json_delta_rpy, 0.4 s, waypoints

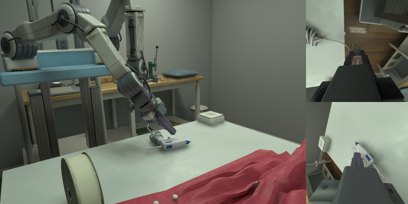R 737 235 947, 0 64 -77, 35 -72 -60, 0. L 515 250 945, -21 25 -95, -96 -22 16, 25. Camera 1362 -214 1242, -83 50 -23, 52 85 -4

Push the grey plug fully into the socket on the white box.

{"right": {"position": {"x": 0.6, "y": -0.9, "z": -13.1}}, "left": {"position": {"x": -0.7, "y": 3.3, "z": -0.1}, "rotation": {"roll": 0.7, "pitch": 0.3, "yaw": -0.2}, "grip": 0.00}}
